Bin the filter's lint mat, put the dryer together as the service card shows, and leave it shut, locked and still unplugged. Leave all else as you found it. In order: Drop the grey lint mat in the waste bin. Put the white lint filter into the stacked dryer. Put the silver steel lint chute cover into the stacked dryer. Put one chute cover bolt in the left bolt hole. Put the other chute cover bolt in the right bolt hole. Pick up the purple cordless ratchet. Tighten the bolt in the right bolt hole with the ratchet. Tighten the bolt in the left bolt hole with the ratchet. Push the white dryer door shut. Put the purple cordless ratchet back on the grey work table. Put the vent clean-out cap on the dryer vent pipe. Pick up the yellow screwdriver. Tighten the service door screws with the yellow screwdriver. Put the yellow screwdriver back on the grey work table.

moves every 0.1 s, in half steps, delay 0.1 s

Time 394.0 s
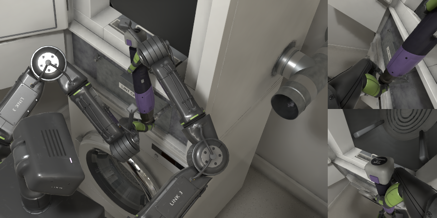C551 R502783516455588514556516582030t515522624i521564625m504570626r487572621l473565608e548773433 L512828497568551552572464441012t516472624i515435624m507454563r490457556l478459551e445761492

Rt498521494m501484494r501495499
Ri499496500m501483494
Rt498520495
Ri499496499
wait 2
R509490496t498519495i500496499m500484494
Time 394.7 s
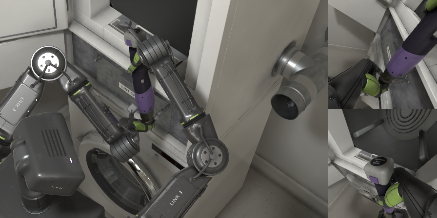C551 R503783516455588514556516581031t515521624i521564625m505569626r488572621l473565608e548773433 L512829497568551552572464441012t516472624i515434624m507454563r490457556l478459551e445761492

R508492500
R502494500 Lt506467487
L497496504
hold
Ri500498500 L499496504
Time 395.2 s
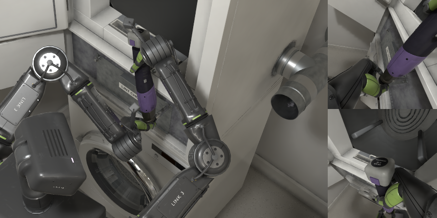C551 R504783517454588515557516581031t514520624i521564625m504569626r488572621l473565608e548773432 L513829498568551553572464441012t516472624i516434625m507454563r490457556l478459551e445761492

L501496506
Rt499519496r500496499
Ri500497499 L501496506
L500496508
hold
L502496509
hold
